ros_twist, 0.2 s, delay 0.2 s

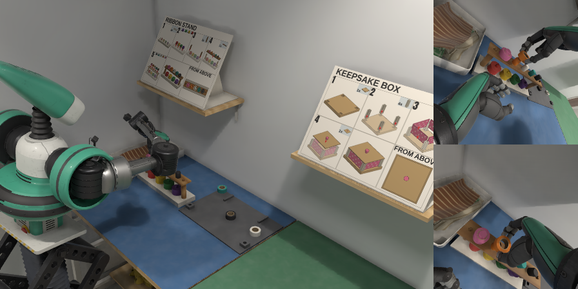R 588 59 160, -1 2 -100, 100 -7 -1, 34, tips 15 21 124, 24 71 125, 6 70 125, -10 43 56, -22 41 51. L 460 107 90, -6 -97 -24, -96 -1 26, 22, tips 15 -28 124, 21 -66 126, 4 -66 125, -13 -66 122, -27 -68 109. Base. Camera -641 -1279 1165, 68 56 -47, 64 -77 1

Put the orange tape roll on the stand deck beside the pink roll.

right_twist: {linear: {x: 0.000, y: 0.000, z: 0.000}, angular: {x: 0.00, y: 0.00, z: 0.00}}
right_gripper: {position: 0.020}
right_thumb: {thumb_x: 0.000, thumb_y: 0.000, thumb_z: 0.000}
right_index: {index_x: 0.000, index_y: 0.000, index_z: 0.000}
right_middle: {middle_x: 0.000, middle_y: 0.000, middle_z: 0.000}
right_ring: {ring_x: 0.000, ring_y: 0.000, ring_z: 0.000}
right_little: {little_x: 0.000, little_y: 0.000, little_z: 0.000}
left_twist: {linear: {x: 0.000, y: 0.000, z: 0.000}, angular: {x: 0.00, y: 0.00, z: 0.00}}
left_gripper: {position: 0.022}
left_thumb: {thumb_x: 0.000, thumb_y: 0.000, thumb_z: 0.000}
left_index: {index_x: 0.000, index_y: 0.000, index_z: 0.000}
left_middle: {middle_x: 0.000, middle_y: 0.000, middle_z: 0.000}
left_ring: {ring_x: 0.000, ring_y: 0.000, ring_z: 0.000}
left_little: {little_x: 0.000, little_y: 0.000, little_z: 0.000}
cmd_vel: {linear: {x: 0.000, y: 0.000}, angular: {z: 0.00}}
